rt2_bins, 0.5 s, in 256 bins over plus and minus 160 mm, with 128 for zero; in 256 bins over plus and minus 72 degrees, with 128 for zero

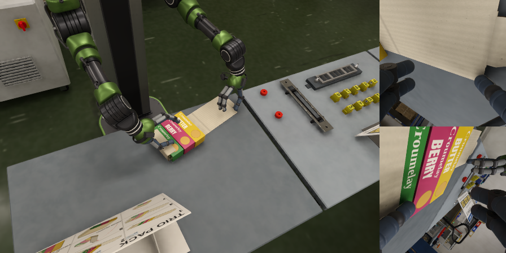R 546 -37 86, 11 88 -46, -50 45 74, 65, tips 0 -41 146, 12 40 146, -12 41 147. L 522 249 41, 44 -43 -79, 5 89 -46, 70, tips 0 47 146, 12 -41 147, -12 -40 147. Base. Camera 987 -289 857, -46 34 -82, 50 86 8

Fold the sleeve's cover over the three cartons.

0 128 128 128 128 128 128 91 128 127 128 128 128 128 128 128 128 135 95 190 142 131 134 139 128 124 128 128 128 128 128 128 128 128 128 128
